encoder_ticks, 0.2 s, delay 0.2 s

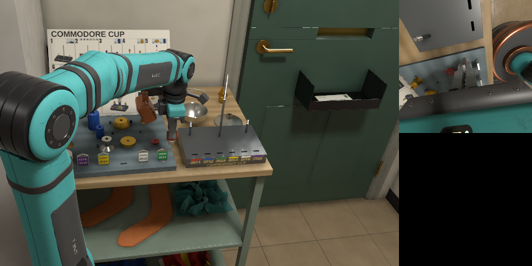R joints 20 -9 117 1 71 -126, 521 -165 877, 0 1 -100, -96 -26 -1, 4. Camera -502 -244 1590, 82 0 -57, 5 -100 8
2277,1947,3385,2057,2860,618,4

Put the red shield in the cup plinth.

2372,1970,3371,2053,2850,530,0
